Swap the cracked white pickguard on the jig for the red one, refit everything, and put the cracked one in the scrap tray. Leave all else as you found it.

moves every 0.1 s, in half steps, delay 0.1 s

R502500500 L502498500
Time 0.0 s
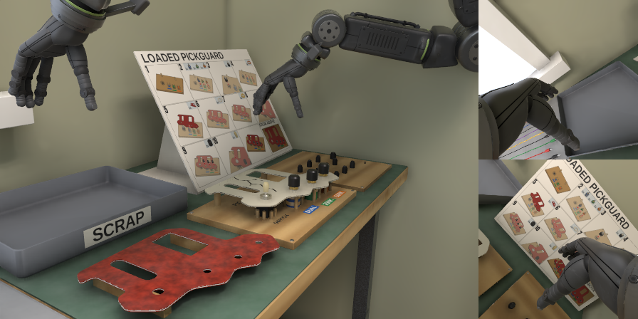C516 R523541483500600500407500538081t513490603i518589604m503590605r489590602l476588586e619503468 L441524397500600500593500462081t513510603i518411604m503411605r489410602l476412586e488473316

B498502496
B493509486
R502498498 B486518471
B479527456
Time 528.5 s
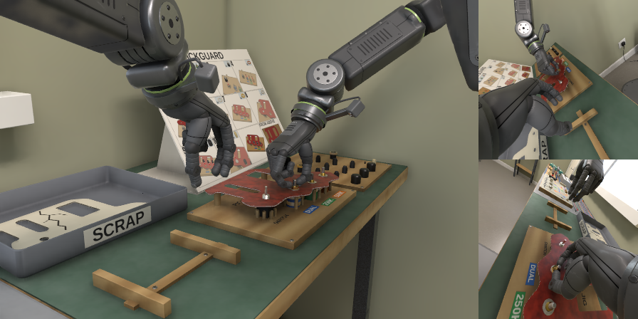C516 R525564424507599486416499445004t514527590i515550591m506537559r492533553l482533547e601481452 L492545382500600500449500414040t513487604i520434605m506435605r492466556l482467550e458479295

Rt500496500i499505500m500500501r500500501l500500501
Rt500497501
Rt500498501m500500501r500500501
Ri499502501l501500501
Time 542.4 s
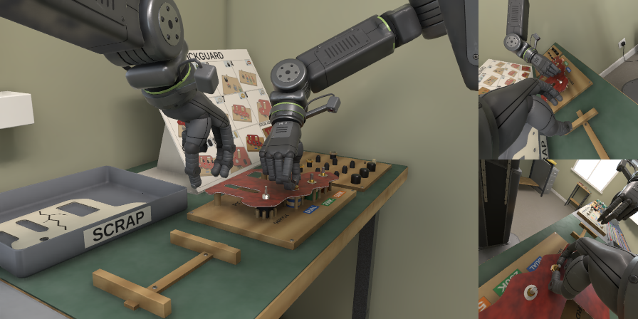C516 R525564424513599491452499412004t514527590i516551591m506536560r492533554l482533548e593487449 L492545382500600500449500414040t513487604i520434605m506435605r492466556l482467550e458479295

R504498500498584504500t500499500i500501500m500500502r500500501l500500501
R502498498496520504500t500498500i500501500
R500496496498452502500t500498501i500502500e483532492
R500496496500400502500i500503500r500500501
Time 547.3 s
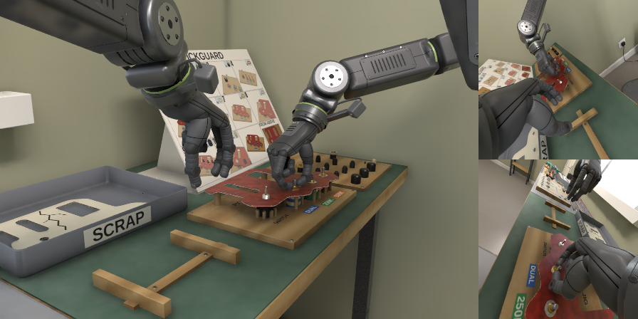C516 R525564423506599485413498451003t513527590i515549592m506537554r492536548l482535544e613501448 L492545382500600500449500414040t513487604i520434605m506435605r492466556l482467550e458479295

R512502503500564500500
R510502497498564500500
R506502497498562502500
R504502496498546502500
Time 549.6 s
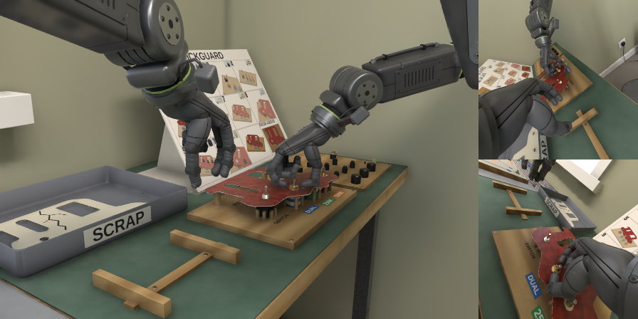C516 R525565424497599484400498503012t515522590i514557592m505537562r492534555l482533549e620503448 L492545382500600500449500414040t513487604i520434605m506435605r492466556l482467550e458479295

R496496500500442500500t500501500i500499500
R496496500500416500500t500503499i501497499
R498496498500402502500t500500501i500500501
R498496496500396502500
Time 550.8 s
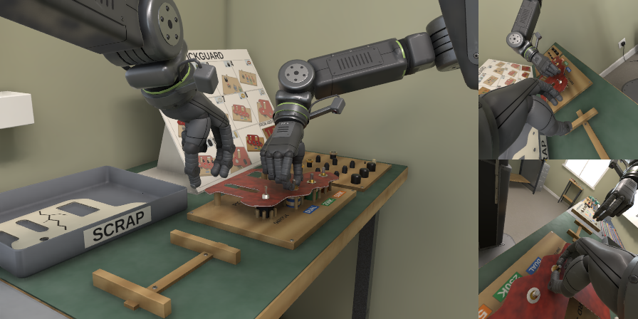C516 R525564423512599490454497411004t515527591i515550593m505537562r492534555l482533550e599502446 L492545382500600500449500414040t513487604i520434605m506435605r492466556l482467550e458479295

Rt501507496i502492495m500500497r500500497l500500498
Rt501503499i501496498
R502498500500502500500t500503499i500495498
R504500500500516500500t500504498m500500497r500501498l501500498
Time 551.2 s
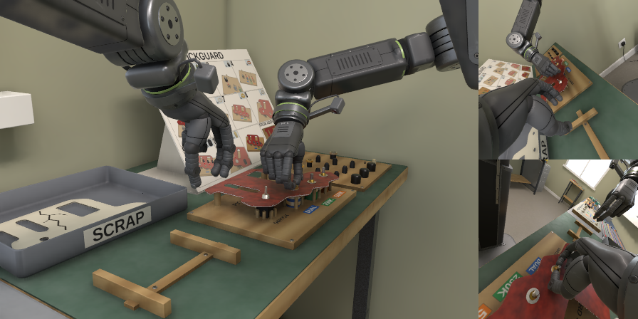C516 R525564423513599490454497411004t515527590i516549591m505537559r492534553l482533548e599502446 L492545382500600500449500414040t513487604i520434605m506435605r492466556l482467550e458479295

R504498500502536500500t500506498i500494498
R504500500500550500500t501507497i501493497r500501498l500500498e543492513
R504500500500558500500
R504500502500562500500t502508497i502491496m500500498r500501498l500501498
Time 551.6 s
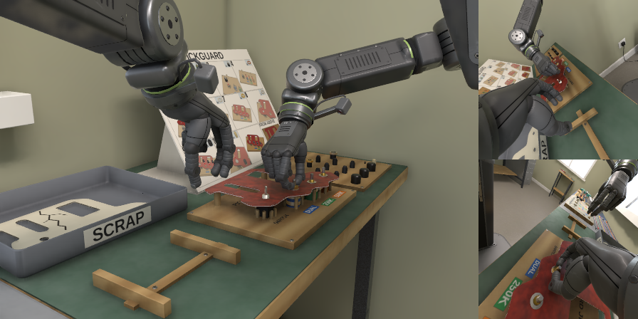C516 R525564423511599489439498421004t514527590i515549592m505537557r492535551l482533546e602502447 L492545382500600500449500414040t513487604i520434605m506435605r492466556l482467550e458479295

R504500502500564500500t502509496i502491495
R504500500500564500500
R504500500498564500500t502510495i501489494m500500499r500501498l500501499
R504500500500564500500
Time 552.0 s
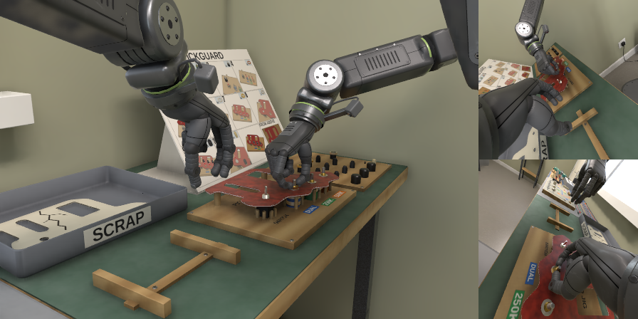C516 R525564424508599486419498441004t514527590i516549592m505537555r492535549l482534545e610500449 L492545382500600500449500414040t513487604i520434605m506435605r492466556l482467550e458479295

R506500503500562500500t503511495m500501498l500500499
R506500503500546502500
Rt502509496i502491495
R504502500t501503498i501496498m500500501
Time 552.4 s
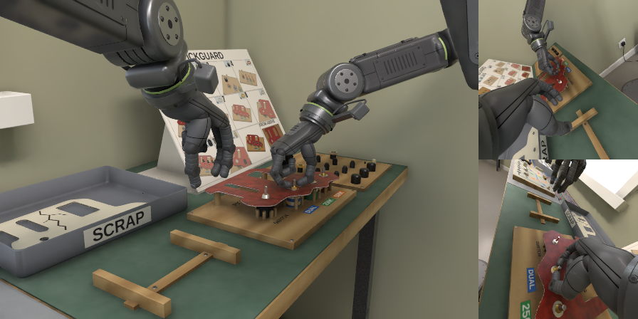C516 R525564424503599484404498472004t514527590i515549592m505538553r492536548l482535543e615498450 L492545382500600500449500414040t513487604i520434605m506435605r492466556l482467550e458479295

Rt500499500i499500500m500499501
R504502500500502500500t500498500i499501500
Rt500497500i499502500
Rt500497500i500503500
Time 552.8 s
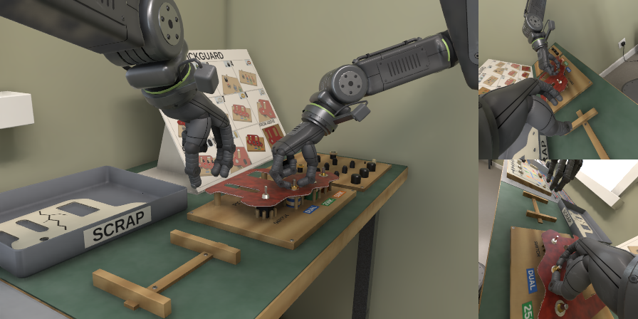C516 R525564424502599484403498475005t514526590i515550592m505537554r492536548l482535543e616498450 L492545382500600500449500414040t513487604i520434605m506435605r492466556l482467550e458479295

Rt499495500i499506499m500500501r500500501l500500501
R502498498t500497500i499507499m500500504r500498503l501498502
Rt501499501i500504500m500500505r500499503l501499504
Ri500501500m500500505r500498503l500500503
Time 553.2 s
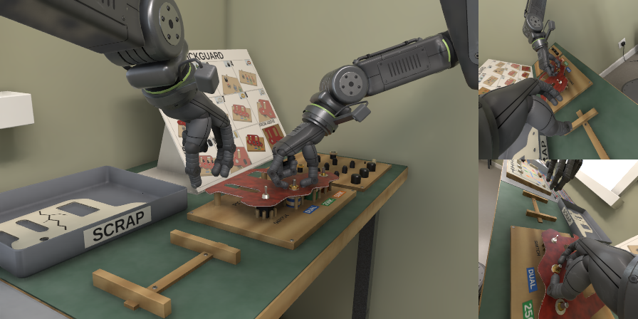C516 R525565424502599484403498475013t513521590i514557591m505537556r492535550l482533545e616498450 L492545382500600500449500414040t513487604i520434605m506435605r492466556l482467550e458479295

Rm500500504r500498503l500500502
Rm500500503r500498503l500500501
Rr500500502l500500501
Rm500500501l500500501
Rr500500501l500500501
Rr500500501l500500501
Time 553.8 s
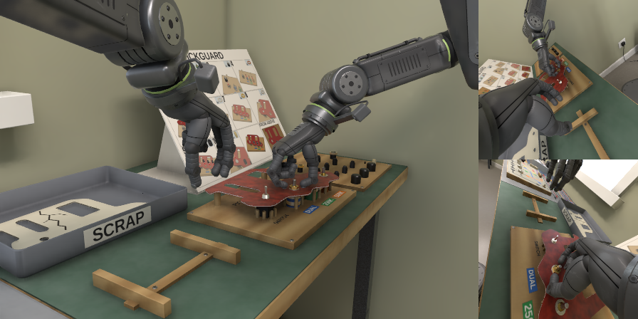C516 R525564424502599484403498475012t514522591i514557591m505537562r492533554l482534548e616498450 L492545382500600500449500414040t513487604i520434605m506435605r492466556l482467550e458479295

Rr500501502l500499502
R502498498500496500500t500502499i500498500
R500498498500470500500t500503499i500497499r500501500
R498496496500436500500t500501500i500499500
R498496496500408500500t500503499i500497499l501500499
R498498496500392502500t500500501i500500501r500499500l501500500
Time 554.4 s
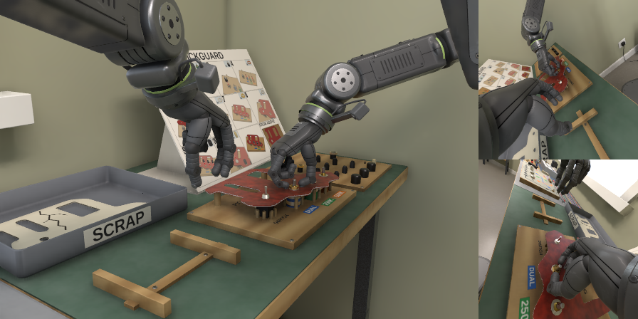C516 R525564424504599485407498464009t514524590i515555591m505537562r492534555l482532550e614498450 L492545382500600500449500414040t513487604i520434605m506435605r492466556l482467550e458479295

R498498496498386502500t500499500e410514481
R498496496498382504500
R501496494498382502500t500499500e384484476
R501498494498386502500t500502500i500497500e378464473
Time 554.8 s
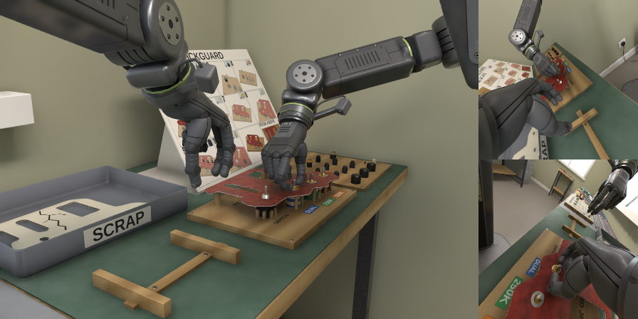C516 R525565424512599489442498419010t514524590i515555592m505537562r492533555l483532550e602501447 L492545382500600500449500414040t513487604i520434605m506435605r492466556l482467550e458479295

R502498496500414500500t500505500i500495500
Ri500494500
Ri501494500
Rt500497500i501494500
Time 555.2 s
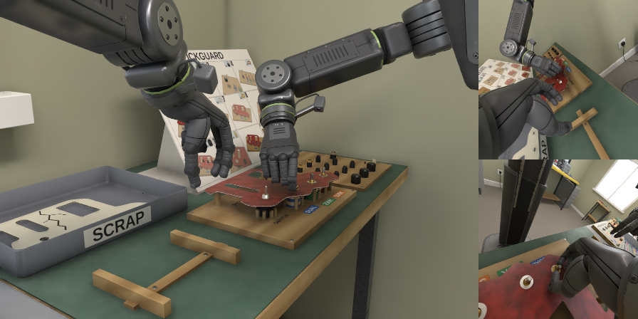C516 R525564423515599495490497401005t514526591i515551592m505537562r492533555l483532550e587496444 L492545382500600500449500414040t513487604i520434605m506435605r492466556l482467550e458479295

Rt500501498i501496497
Rt501504498i501495496m500500498r500501498l500500498e494492499
R502500502500516500500t500506497i501493495m500500497r500500497
R502500502500534500500t501505499i501495498l500500498e525486515
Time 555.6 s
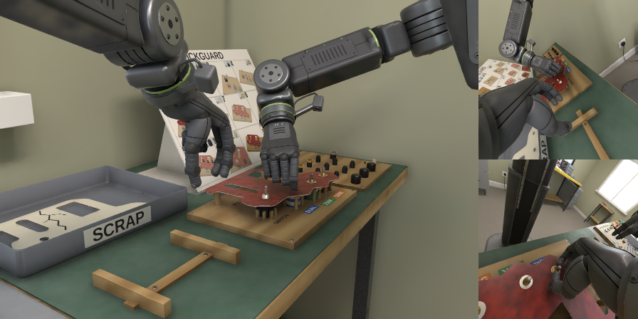C516 R525564423516599496491497400004t515526590i515549592m505537561r492534554l482533549e586496444 L492545382500600500449500414040t513487604i520434605m506435605r492466556l482467550e458479295

R502500502500550500500t501506498i501494497m500500497r500500498l500500498
R504500502500560500500i501493497r500500498
R504500502500562500500t501507497m500500497l500501498
R504500502500564502500t502508497i502492496r500501498
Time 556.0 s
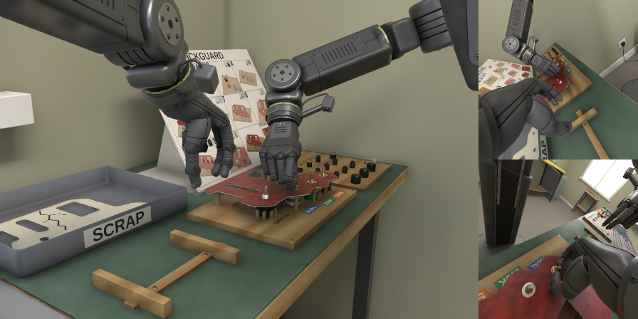C516 R525564423514599492467498406004t513526590i515549592m505537557r492534551l482533547e591494446 L492545382500600500449500414040t513487604i520434605m506435605r492466556l482467550e458479295

R504500502500564502500t503509496i502491495m500500498e556492518
R504500502500566502500i501490495l500501498
R504500502500566500500t504510495i501489494m500501498r499501498
R504500502500562500500
